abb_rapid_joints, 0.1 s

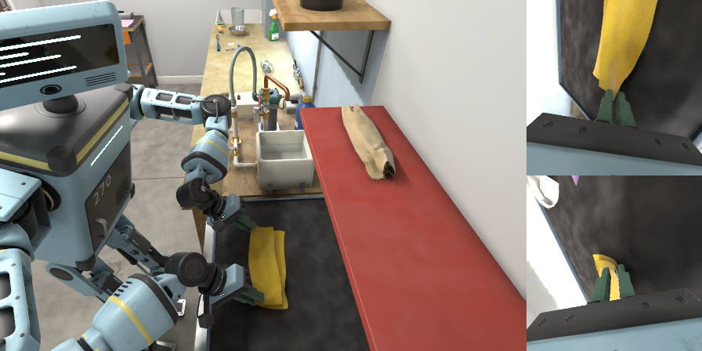R joints 87 59 -84 118 -142 60 -27, 544 -252 26, 69 10 -71, -71 -11 -70, 14. L joints 102 4 -102 100 42 -92 18, 503 -35 28, 69 10 -71, -71 -10 -70, 8. Torso joints 484. Base. Camera 590 -599 746, -6 74 -67, 100 9 0
T_ROB_R: MoveAbsJ [86.7,59.0,-84.2,118.3,-141.9,60.2,-27.4], vmax, fine, tool0;
T_ROB_R: g_MoveTo 14.4;
T_ROB_L: MoveAbsJ [101.9,3.9,-101.7,99.8,41.7,-92.5,18.4], vmax, fine, tool0;
T_ROB_L: g_MoveTo 8.5;
Set_torso [484.1];
Set_base [0.0,0.0,0.0];

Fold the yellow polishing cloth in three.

T_ROB_L: g_MoveTo 0.0;
